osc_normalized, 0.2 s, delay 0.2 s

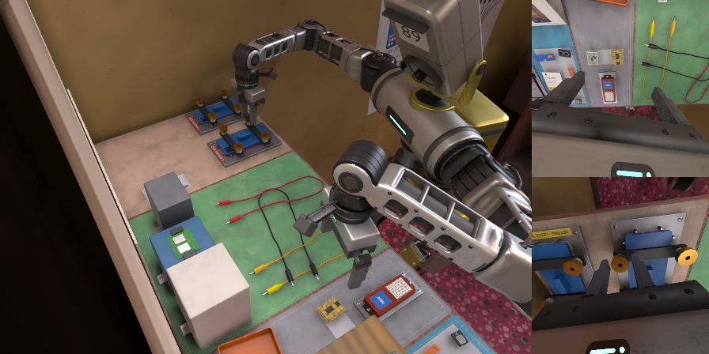R 390 -358 59, 0 0 -100, -37 93 0, 36. L 380 279 217, 0 0 -100, 0 -100 0, 110. Base. Camera 607 608 794, -19 -67 -71, -96 28 -1

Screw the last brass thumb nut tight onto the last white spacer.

[0.000, 0.000, 0.000, 0.000, 0.000, -0.488, 1.00, 0.000, 0.000, 0.000, 0.000, 0.000, 0.000, -1.00, 0.000, 0.000, 0.000]
